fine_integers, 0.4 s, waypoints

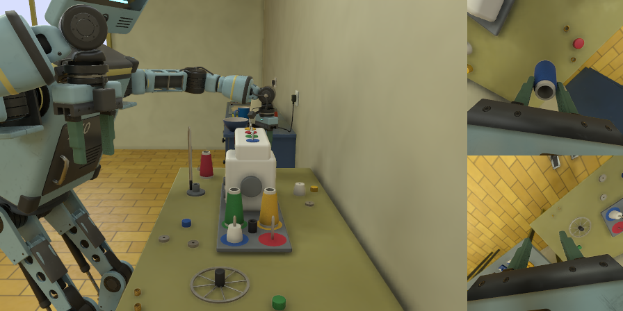R 402 -404 343, 0 0 -100, 19 98 0, 56. L 551 571 137, 0 0 -100, -64 77 0, 42. Base. Camera 798 -966 517, -24 93 -27, 97 25 0
40205,-40435,34331,-3068,-31238,32,5582,55055,57105,13717,10737,-29493,14,4208,0,0,0

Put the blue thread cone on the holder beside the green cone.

40201,-40449,34326,-3066,-31240,29,5582,56073,54453,28217,8314,-30308,31,3208,4,4,0
